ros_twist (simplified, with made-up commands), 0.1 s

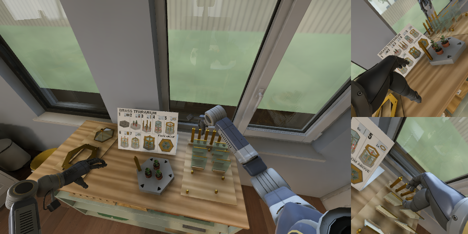R 629 -207 244, -1 0 -100, 99 -10 -1, 35, tips 15 22 125, 24 72 126, 6 71 126, -10 40 66, -21 39 60. L 446 354 174, 26 -22 -94, -72 60 -34, 96, tips 15 12 123, 21 -106 124, 4 -106 125, -13 -107 122, -28 -104 102. Base. Camera 118 -7 802, 75 -7 -65, -9 -100 0

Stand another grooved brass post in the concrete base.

right_twist: {linear: {x: 0.065, y: -0.224, z: -0.023}, angular: {x: 0.04, y: -0.06, z: -0.23}}
right_gripper: {position: 0.035}
right_thumb: {thumb_x: 0.000, thumb_y: 0.000, thumb_z: 0.000}
right_index: {index_x: 0.000, index_y: 0.000, index_z: 0.000}
right_middle: {middle_x: 0.000, middle_y: 0.000, middle_z: 0.000}
right_ring: {ring_x: 0.000, ring_y: 0.000, ring_z: 0.000}
right_little: {little_x: 0.000, little_y: 0.000, little_z: 0.000}
left_twist: {linear: {x: 0.000, y: 0.000, z: 0.000}, angular: {x: 0.00, y: 0.00, z: 0.00}}
left_gripper: {position: 0.096}
left_thumb: {thumb_x: 0.000, thumb_y: 0.000, thumb_z: 0.000}
left_index: {index_x: 0.000, index_y: 0.000, index_z: 0.000}
left_middle: {middle_x: 0.000, middle_y: 0.000, middle_z: 0.000}
left_ring: {ring_x: 0.000, ring_y: 0.000, ring_z: 0.000}
left_little: {little_x: 0.000, little_y: 0.000, little_z: 0.000}
cmd_vel: {linear: {x: 0.000, y: 0.000}, angular: {z: 0.00}}
